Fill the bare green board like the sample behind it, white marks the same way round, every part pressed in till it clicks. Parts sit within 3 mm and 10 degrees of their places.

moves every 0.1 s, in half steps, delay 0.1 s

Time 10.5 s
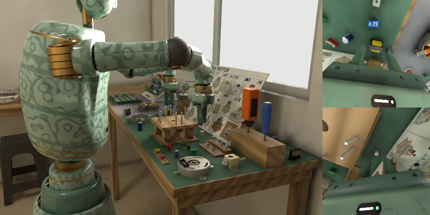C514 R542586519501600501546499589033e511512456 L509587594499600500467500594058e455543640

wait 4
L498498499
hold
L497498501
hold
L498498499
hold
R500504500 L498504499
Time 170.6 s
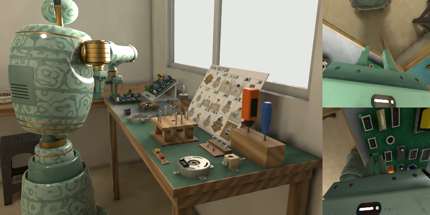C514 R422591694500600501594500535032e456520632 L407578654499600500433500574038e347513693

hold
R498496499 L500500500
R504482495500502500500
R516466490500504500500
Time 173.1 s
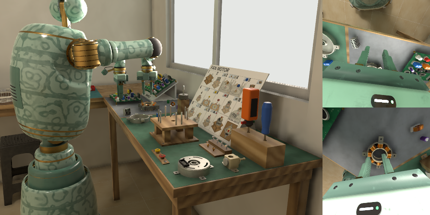C514 R484579632500600500598500481032e491511558 L447578613499600500471499596038e412513672

R497500501500500500500 B496492465
B498495479
hold
hold
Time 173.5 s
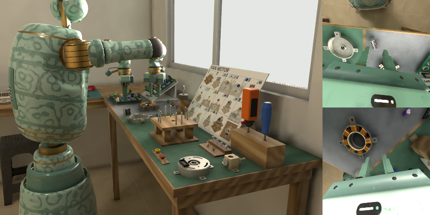C514 R492579618500600500596500472032e491512547 L452578602499600501480499598038e421513666

hold
hold
hold
R507502475 L501504498500478500500
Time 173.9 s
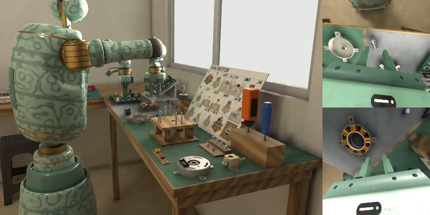C514 R492579619500600500596500472032e491511547 L452578603500600500480500598038e420513667

R516504448 L504512497498456499500
R523506427 L505518494499444497500
R527508415 L504524495501442498500
R527508409 L504530497500456500500
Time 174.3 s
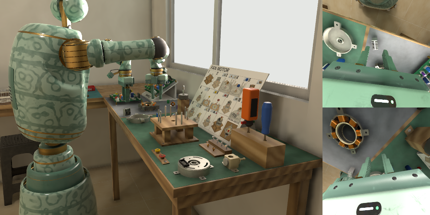C514 R496580606501600500596500472032e498511533 L453581602500600500449500586038e422512665

R529508410 L501530498500472500500
R529510410 L499518497
R529508410 L498504499500496500500
R529508410
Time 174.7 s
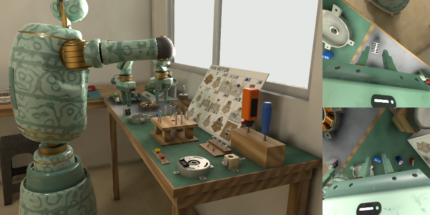C514 R502582587501600500596500472032e502511513 L454587602500600500434500575038e422514665

R526510411
R526512411499498502500
R528512412
R527518420
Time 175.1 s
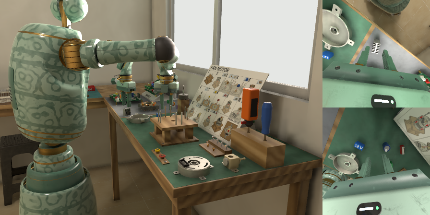C514 R508585567500600501596500473032e501511495 L454586602500600500434500575038e422514665

R522522431
R514524451
R507522470
R503514488
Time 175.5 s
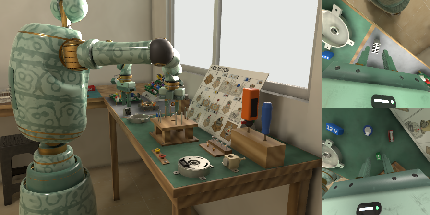C514 R512590554499600500596501473032e499514485 L454586602500600500434500575038e422514665

hold
hold
hold
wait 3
R499514497 L499524497
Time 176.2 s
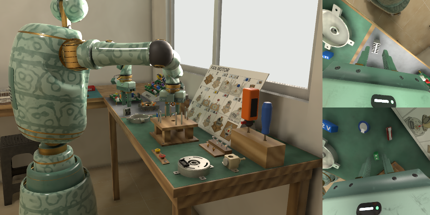C514 R513591553500600500596500473032e499514485 L454586602500600500434500575038e422514665

R498528495 L499546497
R499528497 L499542497e501538498
R500520500 L498526499
R498510499501502498500
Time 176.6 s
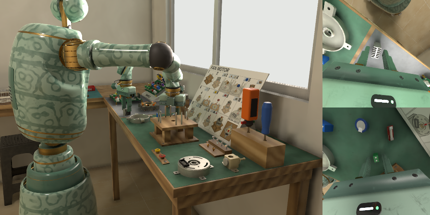C514 R513596552500600500596500473032e499517486 L454594601500600500434500575038e423521664

L500502500
R499500497500500500500
R500500500
hold
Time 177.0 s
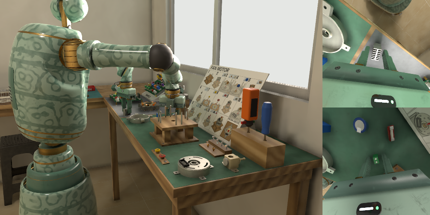C514 R513597552500600500596500472032e499517486 L454595601500600500434500575038e423521664

R498498499500500500468 L498498499501500498462
R498498499
L498498499500500500500
L500500500
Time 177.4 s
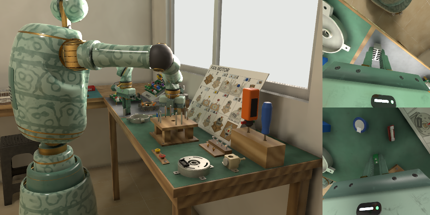C514 R513597552500600500596500473013e499517486 L454595601500600500434500575019e423521664

R499496502 L500496504500502500500
R498476510 L500480520500512500500
R494456526 L501462540500524500500
R487452551 L499460568500538500500
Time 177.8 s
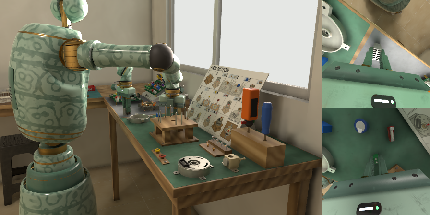C514 R512594554500600500596500472013e500515487 L454592604500600500439500579019e420518668

R484458572 L500466589500550500500
R482468585498502499500 L502470600501556503500
R481474588 L503474603501558503500
R481480588 L501476602502558501500
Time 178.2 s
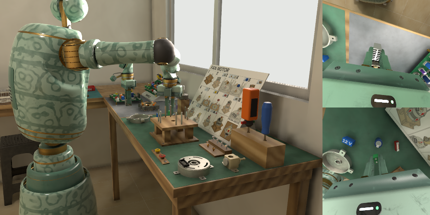C514 R510586568500600500596500472013e502512498 L454585621500600500467501594019e409517677

R480482590 L500476599502558501500e437510535
R480484590 L502476600502558501500
R481484588502502501500 L501478602500560500500
R481484588 L502476600500560500500
